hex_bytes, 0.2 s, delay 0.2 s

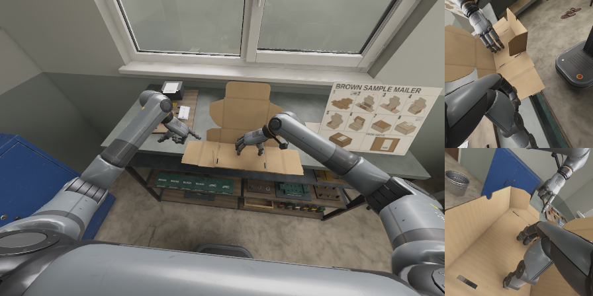R 128 566 419, -1 100 1, -99 -1 12, 82, tips 17 -3 123, 28 95 125, 6 96 124, -17 96 121. L -207 530 442, -30 95 -2, -95 -30 -4, 42, tips 20 30 114, 23 -30 85, 6 -27 89, -22 -144 98. Base. Head 5 52. Camera 1444, 0 79 62, 100 0 0

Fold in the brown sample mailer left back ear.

8008008008008008004C980080080080080080080080080080080080082367783380980B7EE8BD8008008008027F87DD8007F87DD800800800800800800800800
